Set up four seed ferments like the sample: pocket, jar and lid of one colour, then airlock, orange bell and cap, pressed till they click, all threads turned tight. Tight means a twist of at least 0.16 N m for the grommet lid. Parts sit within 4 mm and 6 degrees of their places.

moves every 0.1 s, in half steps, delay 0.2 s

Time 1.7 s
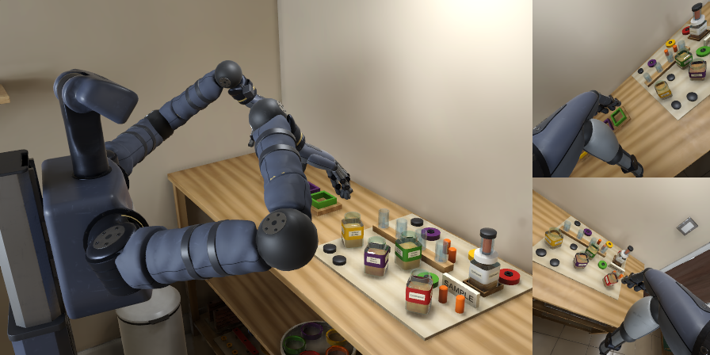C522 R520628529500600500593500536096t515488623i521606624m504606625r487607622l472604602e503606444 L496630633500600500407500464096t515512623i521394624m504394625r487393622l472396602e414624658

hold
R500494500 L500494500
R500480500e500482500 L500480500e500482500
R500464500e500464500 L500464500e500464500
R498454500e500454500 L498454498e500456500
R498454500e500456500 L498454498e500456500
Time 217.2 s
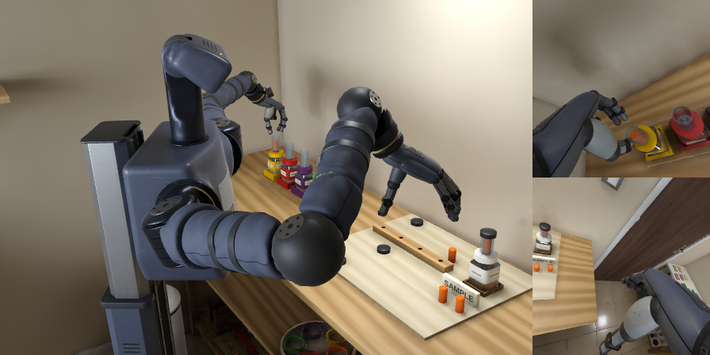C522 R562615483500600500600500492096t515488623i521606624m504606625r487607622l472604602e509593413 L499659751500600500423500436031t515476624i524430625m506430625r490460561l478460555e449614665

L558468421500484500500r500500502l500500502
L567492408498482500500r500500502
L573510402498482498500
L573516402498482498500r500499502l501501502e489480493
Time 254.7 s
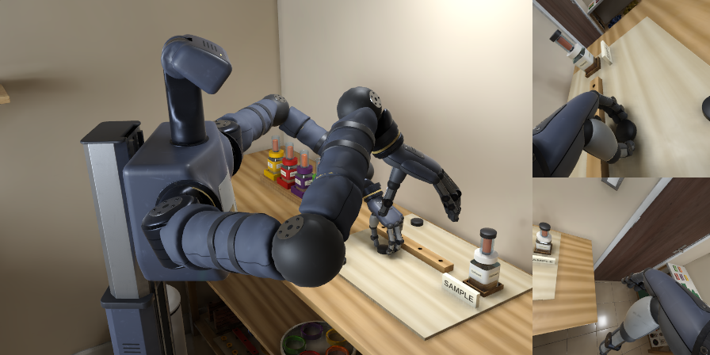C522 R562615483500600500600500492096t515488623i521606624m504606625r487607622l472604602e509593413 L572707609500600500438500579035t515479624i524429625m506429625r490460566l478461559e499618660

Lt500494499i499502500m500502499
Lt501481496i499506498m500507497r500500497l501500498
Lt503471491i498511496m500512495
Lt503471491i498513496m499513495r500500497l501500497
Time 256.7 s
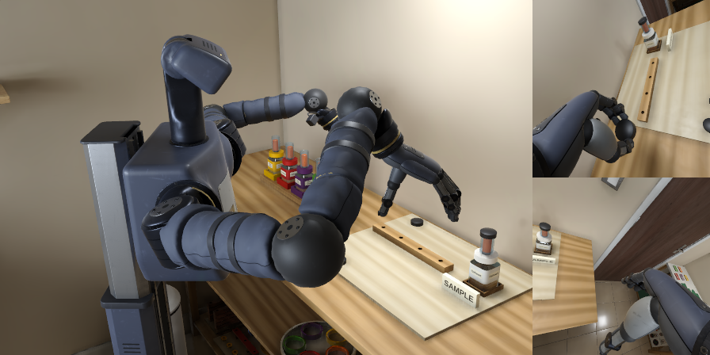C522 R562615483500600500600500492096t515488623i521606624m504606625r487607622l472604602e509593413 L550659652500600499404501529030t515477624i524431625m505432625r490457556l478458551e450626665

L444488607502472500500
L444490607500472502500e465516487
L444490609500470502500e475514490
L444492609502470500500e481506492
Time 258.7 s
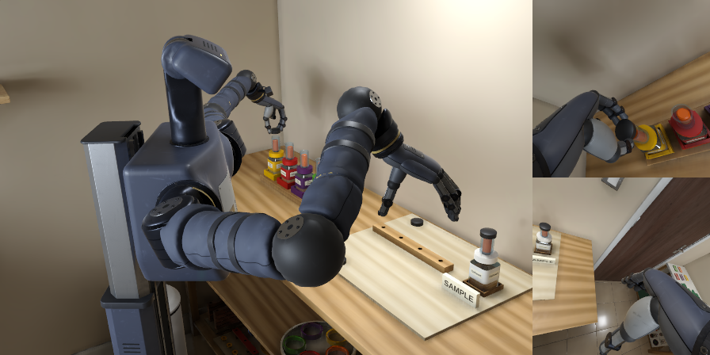C522 R562615483500600500600500492096t515488623i521606624m504606625r487607622l472604602e509593413 L499663752500600500422500437030t515477624i524431625m505432625r490457556l478458551e452623665

hold
hold
L502506498
L502514496
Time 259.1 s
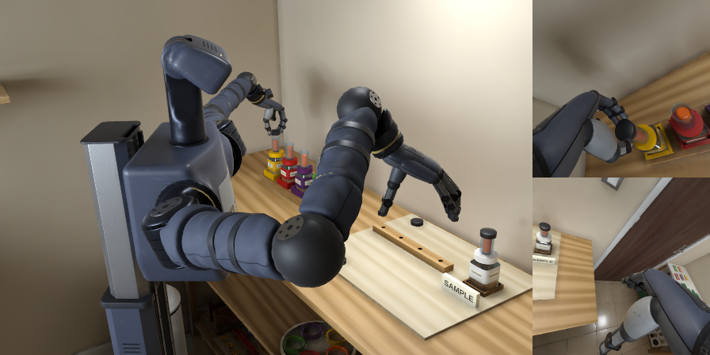C522 R562615483500600500600500492096t515488623i521606624m504606625r487607622l472604602e509593413 L499663752500600500422500437030t514476624i524431625m505432625r490457556l478458551e452624665

L500518498
L500516500
hold
L500502500
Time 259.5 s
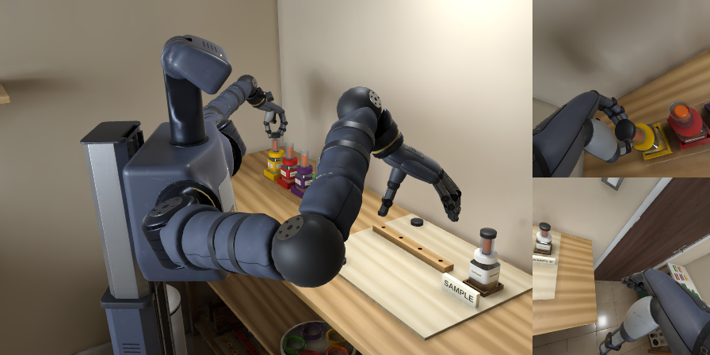C522 R562615483500600500600500492096t515488623i521606624m504606625r487607622l472604602e509593413 L499666752500600500422500437030t514476624i524431625m505432625r490457556l478458551e451625665

hold
hold
Lt501485496i499507498m500507498
L500500498500502500500t501500500i500501500m500501500
Lt500501500i500498500m500499500
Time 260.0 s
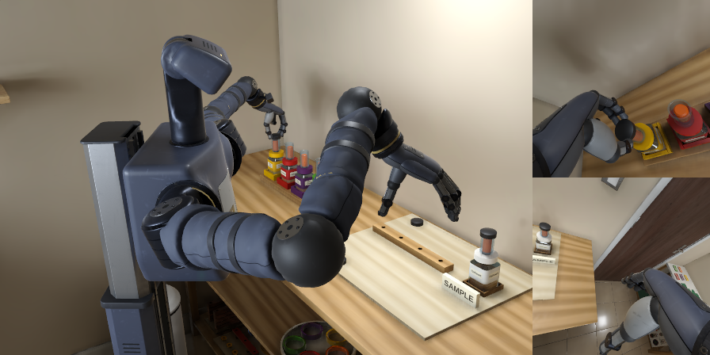C522 R562615483500600500600500492096t515488623i521606624m504606625r487607622l472604602e509593413 L499667752500600500422500437030t514477624i524431625m505431625r490457556l478458551e451625665

Lt500502500i500497500m500497500
L500498500t500502500i500496500m500496500
L500496500t500505500i500494500m500494500r500501502l500501501
L500492500i500496500r500500504l501502505
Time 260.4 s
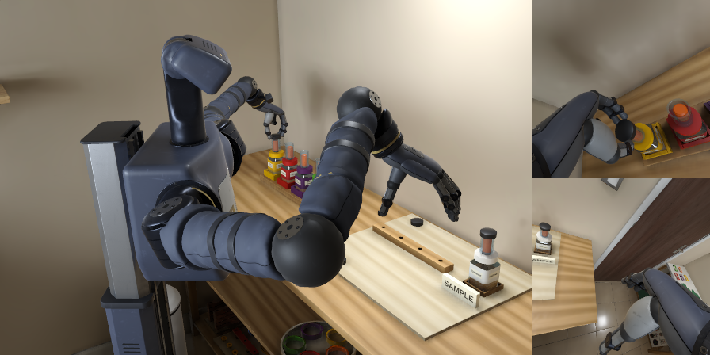C522 R562615483500600500600500492096t515488623i521606624m504606625r487607622l472604602e509593413 L499667751500600500421500438037t514480624i524428625m505428625r490457556l478458551e451625665

L500486500t501502500m501497500r500501504l500501503
L498484500500498500500r500503504l501502505
L498484500r500503504l500500503
L498490500r500501505
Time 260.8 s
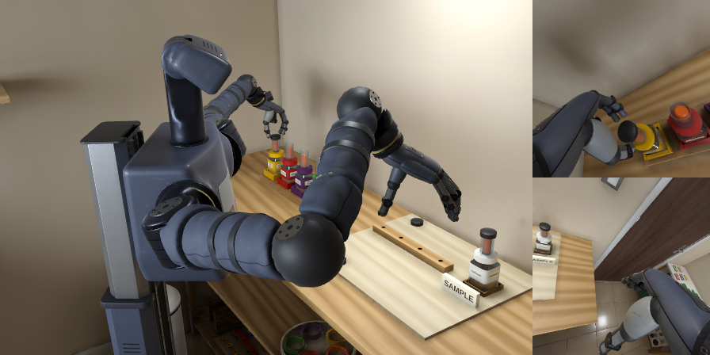C522 R562615483500600500600500492096t515488623i521606624m504606625r487607622l472604602e509593413 L499665752500600500422500438045t515483624i524424625m506423625r490458560l478459554e451624665

Ll500500502
Lr500500502
Lr500500501
Lt500496500i500504500m500504500l501501501
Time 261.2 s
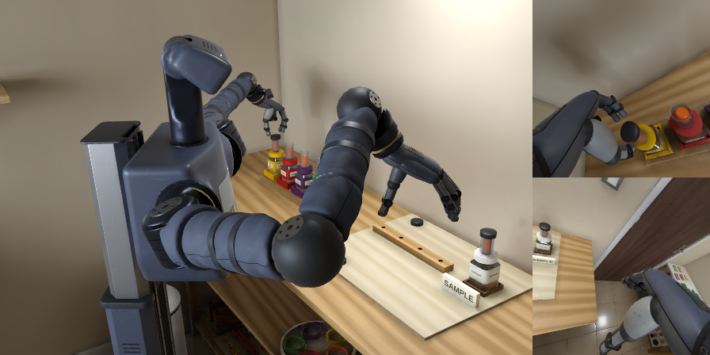C522 R562615483500600500600500492096t515488623i521606624m504606625r487607622l472604602e509593413 L499663752500600500422500437044t515483624i524424625m506423625r490460565l478460558e451624665

Lt500495500m500505500
Li500504500m500505500
Lt500496500i500504500m500505500
Lt500496500i500504500m500505500
Li500504500m500505500
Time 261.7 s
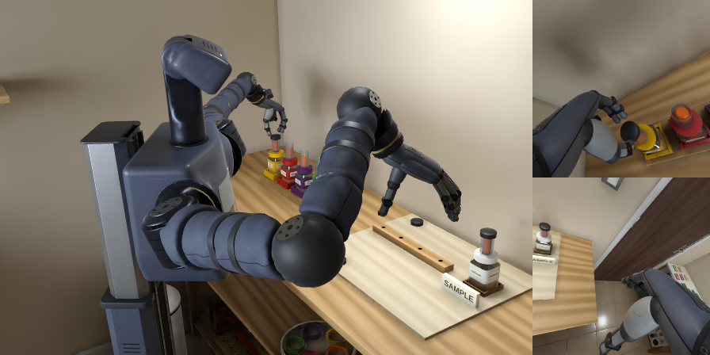C522 R562615483500600500600500492096t515488623i521606624m504606625r487607622l472604602e509593413 L499663752500600500422500437035t515479624i524428625m506429625r490460566l479461559e451624665

Lt500496500i500504500m500505500
Lt500496500i500504500m500505500
Lt500496500i500504500m500505500
Lt500496500i500504500m500505500
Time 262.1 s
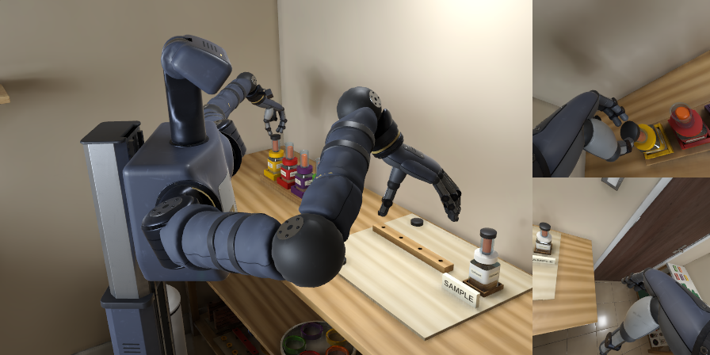C522 R562615483500600500600500492096t515488623i521606624m504606625r487607622l472604602e509593413 L499663752500600500422500437025t515474624i524433625m506435625r490460566l479461559e451624665

Lt500496500i500504500m500505500
Lt500496500i500504500m500505500
Lt500496500i500504500m500503500
Lt499496500i500505500
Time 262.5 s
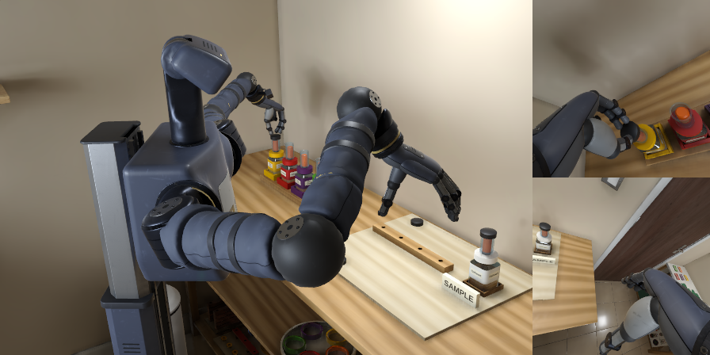C522 R562615483500600500600500492096t515488623i521606624m504606625r487607622l472604602e509593413 L499663752500600500422500437014t516469624i524438625m506441625r490460566l479461559e451624665

Lt499496500
Lt500497499i499501499m500502499
Lt501488496i498505498m500506497r500500498l500500498
L500504500t500496499i499501500m500502499r500499500l500499500
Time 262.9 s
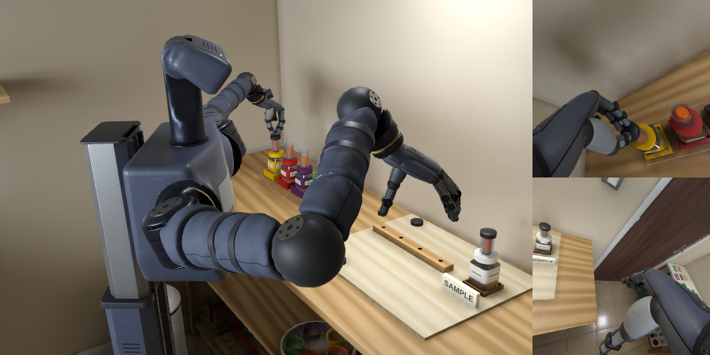C522 R562615483500600500600500492096t515488623i521606624m504606625r487607622l472604602e509593413 L499663752500600500422500437007t515465624i524443625m506444625r490460566l479461559e451624665

L500508500t501490497i499505499m500504498r500499498l500500499
L498512500t502485494i499508497m499506497r500500497l500500498
L498512500t502483492i499509496m499507496r500500497l501500497
L498512498t499507502i501496501m500495502r500500502l500500502
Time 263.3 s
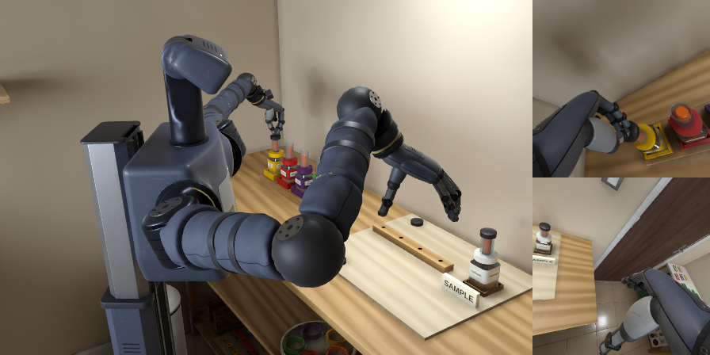C522 R562615483500600500600500492096t515488623i521606624m504606625r487607622l472604602e509593413 L499664752500600500422500437000t516457622i523447624m506448623r490459564l479461558e451624665

L498516500t500508503i501495502r500500502l500500502
L498522502t500507503i501494503r500500502
L498526502i501494502r500500501l500500501
L498532502t501500500i500498500m500501500
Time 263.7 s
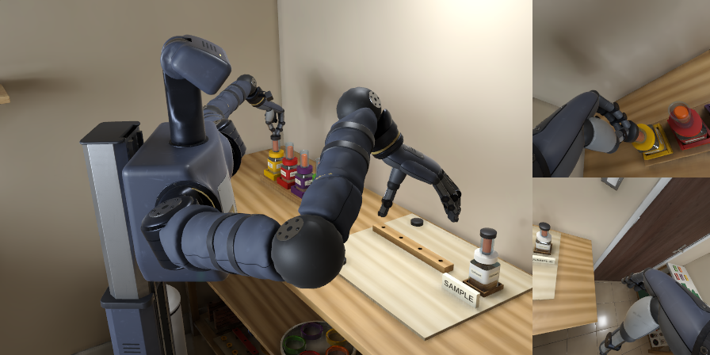C522 R562615482500600500600500492096t515488623i521606624m504606625r487607622l472604602e510593413 L499665751501600501422501437000t515457622i523447624m506446624r490460565l478461559e451625665

L496536504t501495498i500501499m500503499r500500497l501500498
L501508508500500500500
L501506508t502494498i500503499m500504499
Lr500500497l501499498
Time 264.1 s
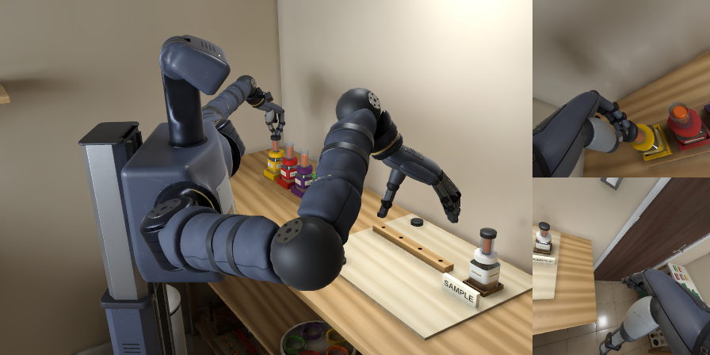C522 R561615481500600500600500492096t515488623i521606624m504606625r487607622l472604602e509593413 L499665751501600501422502438000t514456622i523446624m506447623r490460564l479461558e451625665

L498508500498500502500l501499498
Li499502500r500500497l500500498
L502506502r500500497l500500498
L502504502m500502499
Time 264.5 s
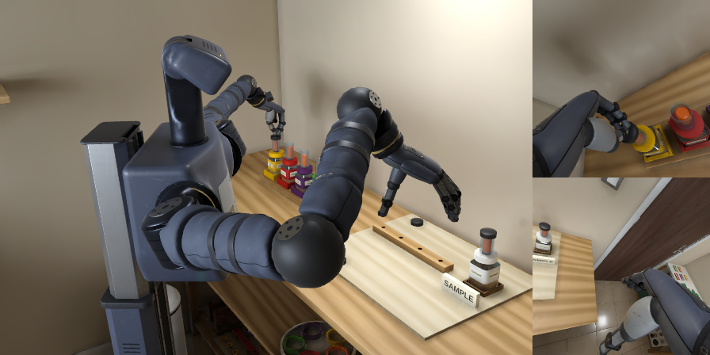C522 R561615482500600500600500492096t515488623i521606624m504606625r487607622l472604602e509593413 L499665751501600501422501437000t515455622i523447623m506447623r490460560l479460555e451625665

L500486500500498500500t501503501i501494501m500495501r500500501l501500500
L502462496500496500500t500519503i502482502m500482502r500501503l500500503
L520438480500492500500t500529502i502480501m500475501r500500506l500501503
L540432460500488500500t500526501i500480500m500479500
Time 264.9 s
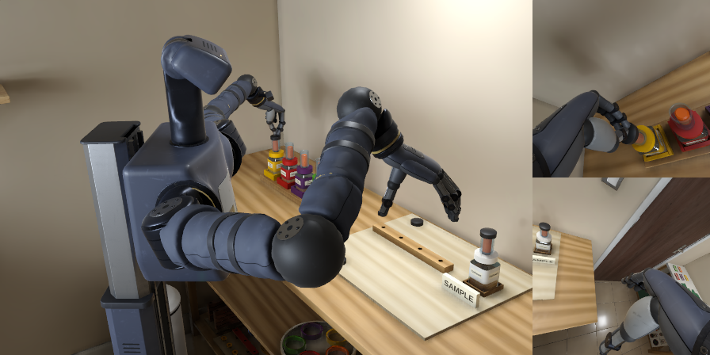C522 R562615483500600500600500492096t515488623i521606624m504606625r487607622l472604602e509593413 L500663752501600501423501437000t515457622i523444624m506445624r491460559l479460554e450624665

L560454441500484500500m500489500l500500502
L575484427500484500500r500500502l500500502
L581510423500484500500i500498500
L583526423498484500500l500500502
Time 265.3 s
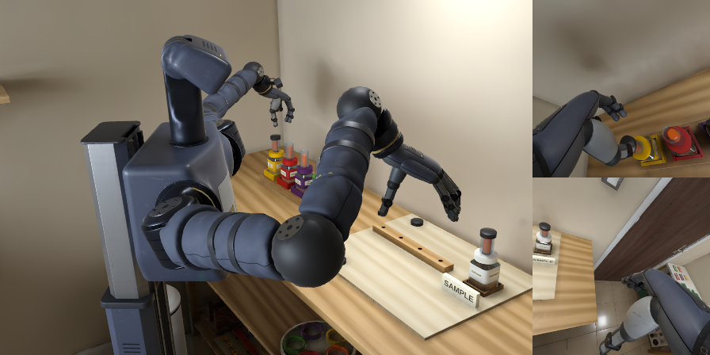C522 R562615482500600500600500492096t515488623i521606624m504606625r487607622l472604602e509593413 L509652742501600501429502430049t515485624i524421625m506421625r491460565l479461557e444622664

L581532423498484500500
L582532421498484500500e516502503
L582530421498484498500
L581530423500484498500
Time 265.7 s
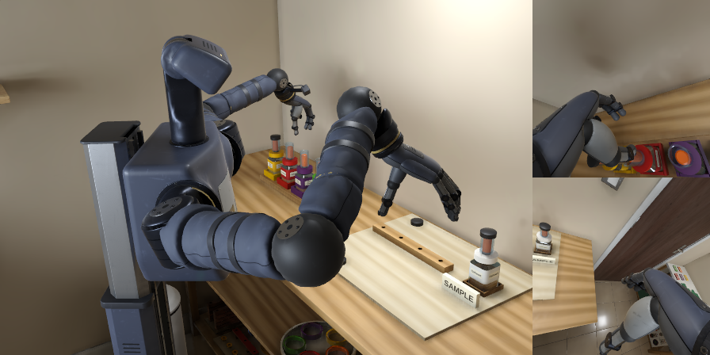C522 R562615483500600500600500492096t515488623i521606624m504606625r487607622l472604602e510593413 L527657725500600501438501422051t515487624i524420625m506420625r491460566l478461559e445622664

L579532423500484500500
L581532423498484500500
L581532423498484500500
L579532423500484500500
